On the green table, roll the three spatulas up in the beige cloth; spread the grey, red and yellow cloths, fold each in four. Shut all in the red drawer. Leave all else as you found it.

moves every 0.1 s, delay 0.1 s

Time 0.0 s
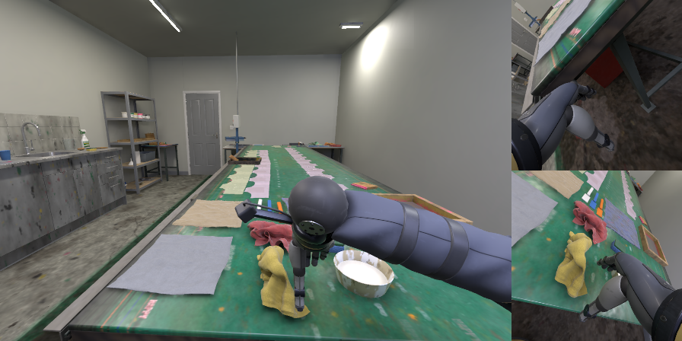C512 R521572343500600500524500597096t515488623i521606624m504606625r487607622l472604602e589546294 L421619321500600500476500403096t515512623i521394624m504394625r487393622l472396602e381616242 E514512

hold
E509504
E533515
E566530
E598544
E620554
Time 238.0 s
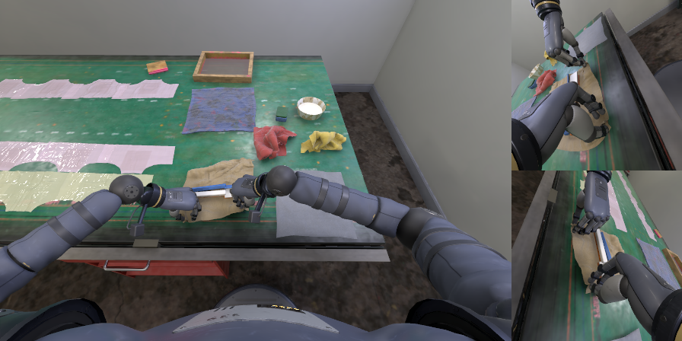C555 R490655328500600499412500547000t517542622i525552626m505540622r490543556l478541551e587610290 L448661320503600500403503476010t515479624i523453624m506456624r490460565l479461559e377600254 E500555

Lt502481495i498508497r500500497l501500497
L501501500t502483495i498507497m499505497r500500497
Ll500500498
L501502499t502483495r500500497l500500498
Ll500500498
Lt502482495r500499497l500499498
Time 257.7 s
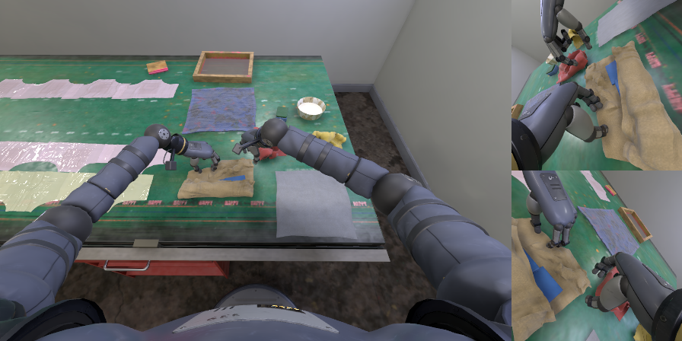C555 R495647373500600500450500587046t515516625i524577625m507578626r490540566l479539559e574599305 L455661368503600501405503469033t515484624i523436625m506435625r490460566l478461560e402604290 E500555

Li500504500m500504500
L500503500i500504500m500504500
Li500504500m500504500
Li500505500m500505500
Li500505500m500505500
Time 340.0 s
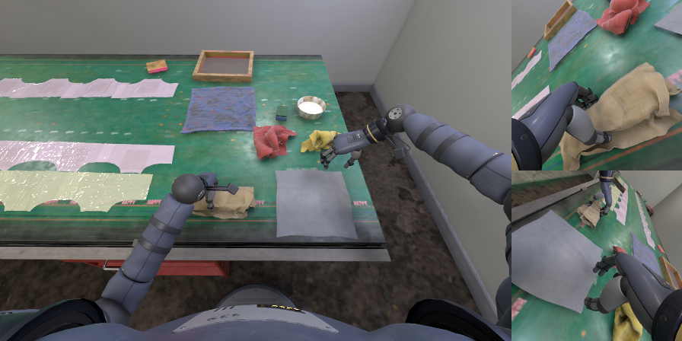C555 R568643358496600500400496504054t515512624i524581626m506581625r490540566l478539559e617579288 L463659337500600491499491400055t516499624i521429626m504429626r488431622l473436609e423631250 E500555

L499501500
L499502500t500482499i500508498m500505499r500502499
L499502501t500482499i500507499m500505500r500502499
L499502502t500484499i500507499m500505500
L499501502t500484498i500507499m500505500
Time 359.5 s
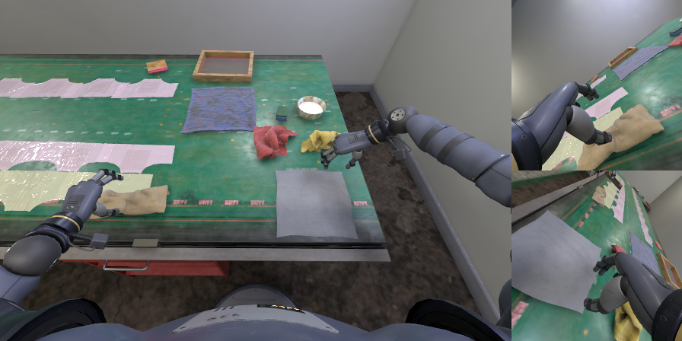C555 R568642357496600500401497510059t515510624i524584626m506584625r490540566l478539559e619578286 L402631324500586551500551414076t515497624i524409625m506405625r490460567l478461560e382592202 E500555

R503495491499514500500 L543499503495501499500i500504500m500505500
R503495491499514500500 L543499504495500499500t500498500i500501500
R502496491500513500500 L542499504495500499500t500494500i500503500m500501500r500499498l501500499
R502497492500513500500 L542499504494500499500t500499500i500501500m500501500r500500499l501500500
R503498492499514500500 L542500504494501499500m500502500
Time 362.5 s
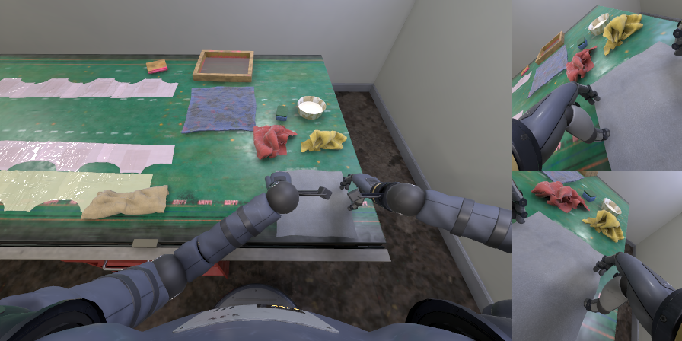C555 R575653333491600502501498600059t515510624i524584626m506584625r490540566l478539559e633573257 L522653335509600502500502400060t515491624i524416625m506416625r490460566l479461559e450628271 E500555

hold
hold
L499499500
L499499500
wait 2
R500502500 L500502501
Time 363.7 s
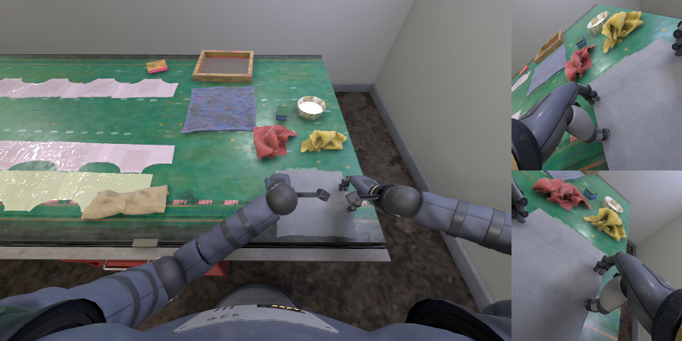C555 R574657333491600502500498600059t515510624i524584626m506584625r490540566l478539559e632575257 L522657335509600502500502400060t515491624i524416625m506416625r490460566l479461559e449629270 E500555

R499506500 L500507500
R499505500 L501505499
hold
L500501500
hold
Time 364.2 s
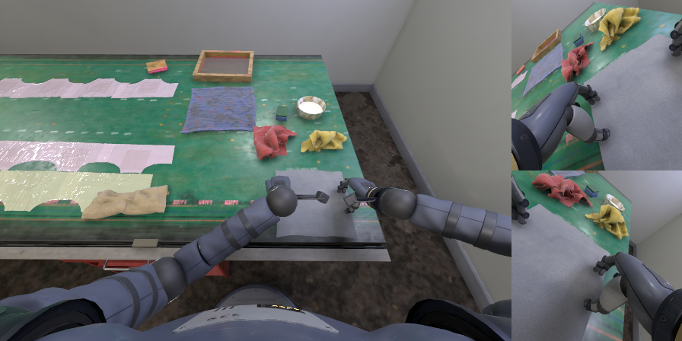C555 R574659333491600502501498600059t515510624i524584626m506584625r490540566l478539559e632576258 L523659335509600501499501400060t515491624i524416625m506416625r490460566l479461559e449629270 E500555

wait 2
R500501500 L500501500
R500503500 L500502500
R500503500 L500502500
R500503500 L500502500
R500504499
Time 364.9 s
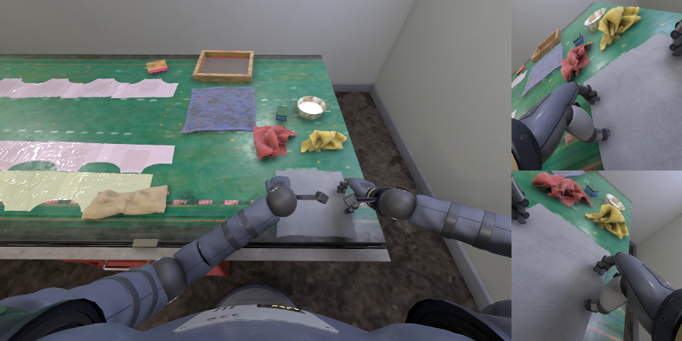C555 R574660334491600502500498600060t515509624i524584626m506584625r490540566l478539559e632577258 L523660335509600501499501400060t515491624i524416625m506416625r490460566l479461559e449629270 E500555

R500504499500501500500 L500502500
L501503500
hold
Rm500501501 Lm500500501
L500503500
hold
Rt501500501
Rt501505501i500496500m500496500 Lt500496500i500504500m500504500
R500503499m500495500 Lt500495500i500505500m500505500
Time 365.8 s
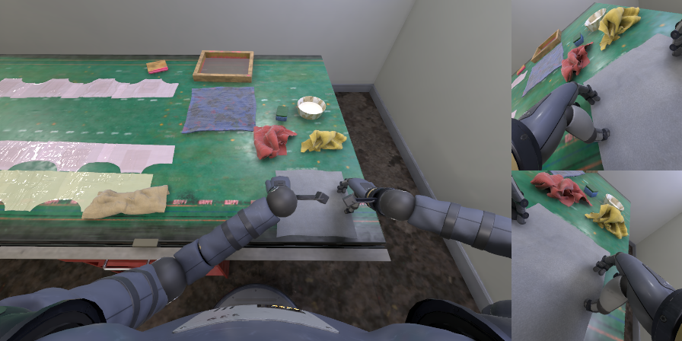C555 R574660334491600503501497600060t515509624i524584626m506584625r490540566l478539559e632577259 L523660336509600502499502400060t515491624i524416625m506416625r490460566l479461559e450629270 E500555

Rt500504500i500495500 Li500505500
Ri500495500m500495500 Lt500495500i500505500m500505500
Ri500495500m500495500 Li500505500
Rt501504500i500495500m500495500 Lt500495500i500505500m500505500
Ri500494500m500494500 Lt500499500i500505500m501500500
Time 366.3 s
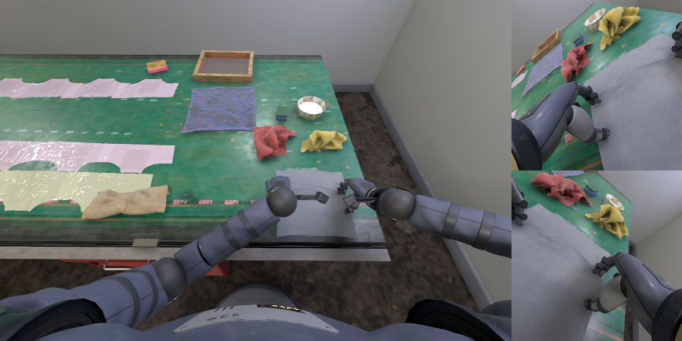C555 R574660334491600502501498600053t514510625i524577626m506580626r490540566l478539559e632577259 L523660336509600502499502400055t515490624i524423626m506417625r490460566l479461559e449629270 E500555

R500504500i500494500 Lt500501500i500505500
Ri500494500m500494500 Li500505500
Rt501500500i500494500m500499500 Li500505500
Ri500494500 Li500505500
Ri500494500 Li500506500
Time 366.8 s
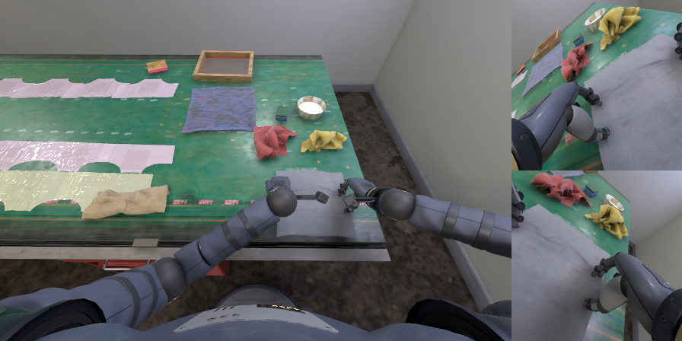C555 R574660334491600503501497600048t515510625i524567626m507578626r490540566l478539559e632577259 L523660336509600501499502400050t515490624i524432626m507417625r490460566l479461559e450629270 E500555

Rt500501500i500494500 Li500506500
Ri500494500 Li500506500
R500503499i500494500 Li500506500
Ri500494500 Li500506500
R500504499i500493500 Li500506500
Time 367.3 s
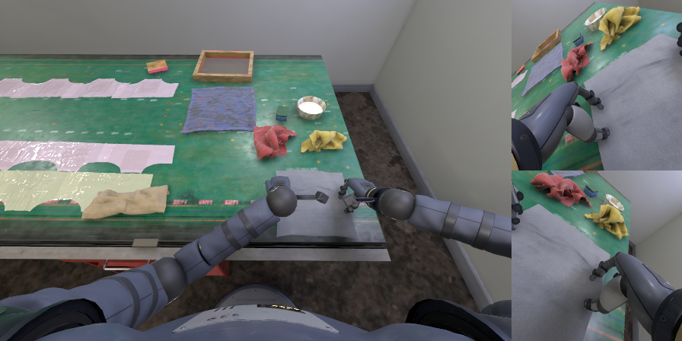C555 R574660334491600503501498600043t515510625i524558626m506579626r490540566l478539559e632577259 L523660336509600501499502400046t515490624i524440626m507417625r490460566l479461559e450629270 E500555

Ri500493500 Li500506500
Ri500493499 Li500506499
Rt501507499i499496498m500497499 Li500507499
Rt501516498i498494497m500492498r500500498l501500498 L501504499t500498500
Rt502524496i497493496m499488497r500500497 Lt500489500i499503499m500504500r500500499l500500499
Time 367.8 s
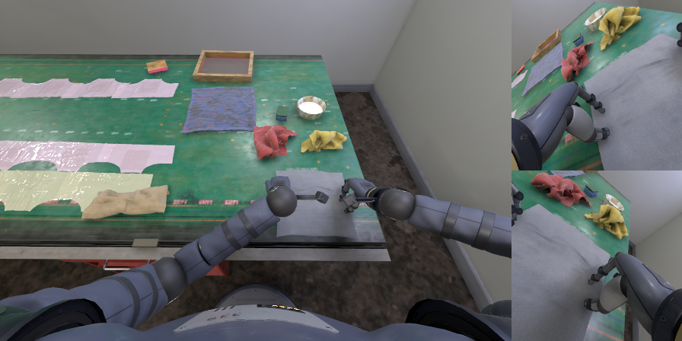C555 R574660334491600503501497600038t515510624i524548625m506579626r490540566l478539559e632577259 L523660336509600501499502400041t515489624i524450625m507417625r490460566l479461559e450629270 E500555

Rt502525496i498493497m499488497r500500497l501500497 Lt501480498i497506497m499509499r500500497l500500497
Rt502520496i498493498m500491498r500500497 L500503501t502474496i497508497m499513498
Rt501512497m500493499r500500497l500500498 Lt502475495i498506497m499513498r500500497
R500502501t501512498m500495500r500500497l500500498 Lt501482495i499503498m500510498r500500497l501499498
R500503501t501513497i499494497m500496500r500500497l500500498 L500502500m500508499l501499498
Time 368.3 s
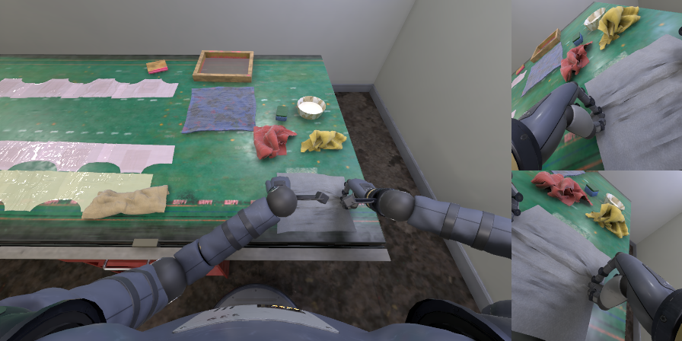C555 R574661333491600502501498600008t516530622i521543623m506563622r490540562l479540556e631577259 L523660336509600501499501400011t516469622i521459622m506427624r490460563l479460557e449629270 E500555

Rt501514496m500496500r500501497l500501498 L500503499t501489497m500506499r500500497l500499498
R501503501t501516496m500495500l500501498 Lm500505499r500500497l500500498
R501502501i498497498m500495499r500501498l500501498 L500503500t502489497m500505499l500500498
Ri497496498l500501498 Lt502488497m500505500r500499497l500499498
R501503500t503512496m500495499r500501499 Ll500499498
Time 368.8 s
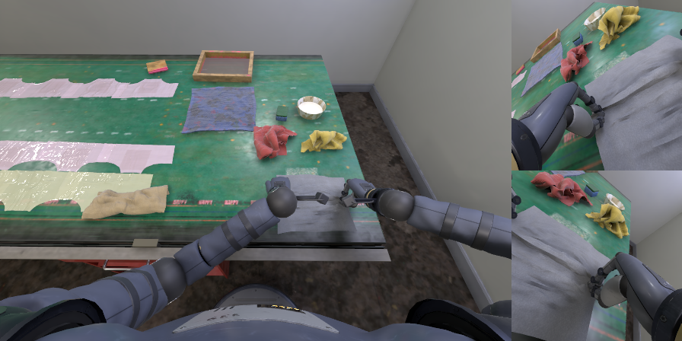C555 R574661334491600502501498600000t514537622i523542623m506558622r490541558l479541552e632577259 L523661335509600501499501400005t515466622i521457623m506436622r490460559l479459553e449629269 E500555

R501504500l500501499 L500504501i499507497
Ri498493497r499501499 Lt502488496m500502500r499499499
Rr499501499 L500503501
Lt502487496m500502499r500498499
Ri497495498r500501499 Lm500503499
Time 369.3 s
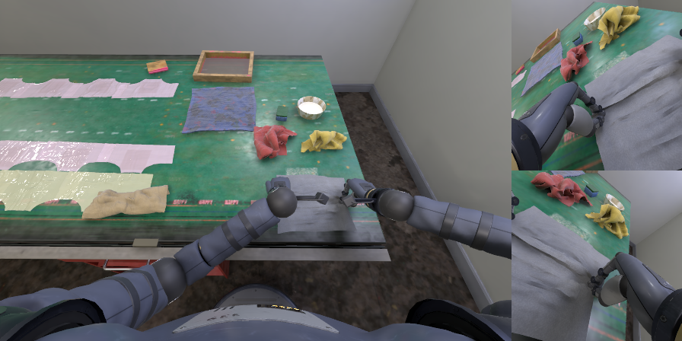C555 R574661334491600503501497600000t513540621i523542623m506557622r490542556l478542551e632577259 L523661335509600501499501400002t515464622i522457623m506439623r490458556l478458551e450629270 E500555

R501504499m499496499
Lt502487496
R501505499
Lm500501500
Rm500496499 Lt502487495
hold
hold
hold
hold
R501505499
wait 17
R501504499 L500501502
R501502499 L500500502e496498507
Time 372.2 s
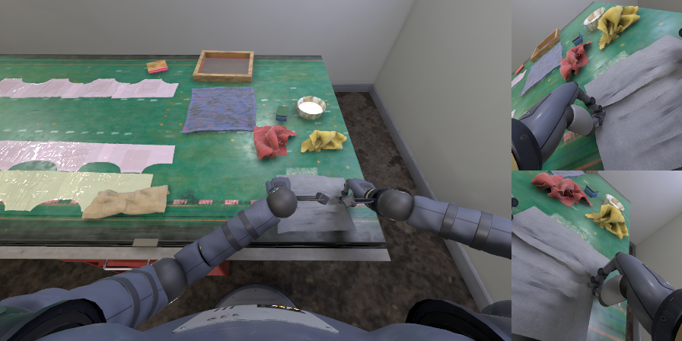C555 R574661334491600503501497600000t513540621i523543623m506556622r490543556l478542551e632578259 L523661335509600501499501400000t515463622i523456623m506442622r490457556l478458551e450629270 E500555

R501500499 L500498502t502487496e494497510
R501498499 L499495502e495497509
R501496499 L499494501e498497506
R500494499t503508497 L500494499m500501500e500498503
R500494500 L500494499t501502503i501498501m500497504r500503510l501503508
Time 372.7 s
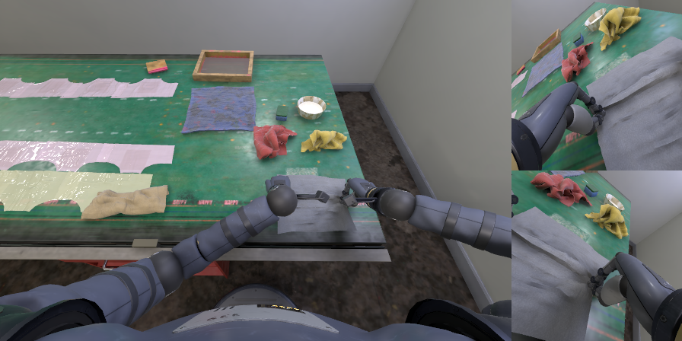C555 R574660333491600502501498600000t513541620i524543623m506555622r490543556l478542551e632576258 L523659335509600501499501400000t514461622i523455624m506442622r490457556l478458551e447628273 E500555

Lt501501503m500498504
Lt501499502m500501503
Lt501494500m500505500
Li500499500
L500499499t500508500i500485501m500494500
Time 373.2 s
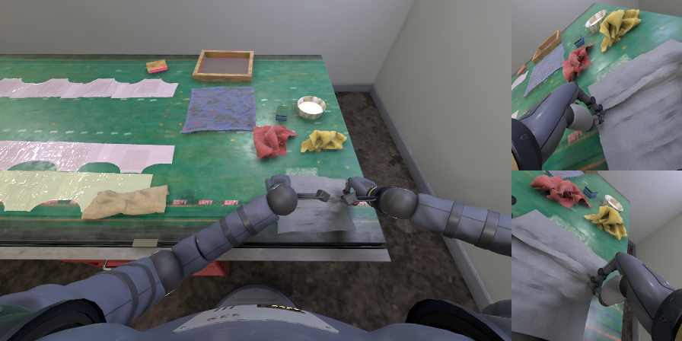C555 R574658333491600502501498600000t513541620i524543623m506555622r490543556l478542551e632576258 L523658335509600501499501400000t515461625i524453625m506443626r490460566l479461559e447627273 E500555

Lt500517499i500479500m500484500
L500499498t500523500i500477500m500482500
L501498498501500501500i499485500m500485500
L501497498i499489500m500492500
L501497498
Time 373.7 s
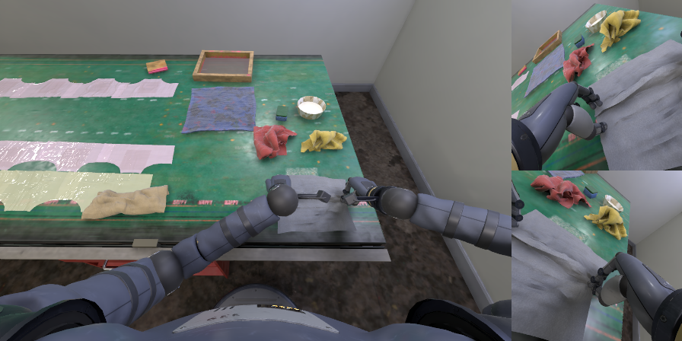C555 R574658333491600502501498600000t513541620i524543623m506555622r490543556l478542551e632576258 L523657335508600502499502400039t515481625i524429626m506426625r490460566l479461559e448627273 E500555

L500498498500499501500
L500499498
hold
L500499499501500500500
hold
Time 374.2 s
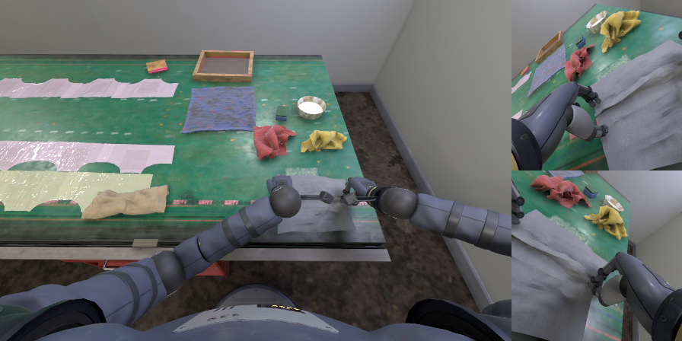C555 R574658333491600502501498600000t513541620i524543623m506555622r490543556l478542551e632576258 L523656334507600502500502400047t514484625i523423625m506423625r490460566l479461559e448627273 E500555

hold
hold
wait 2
L500504500
L500508500
L499509500
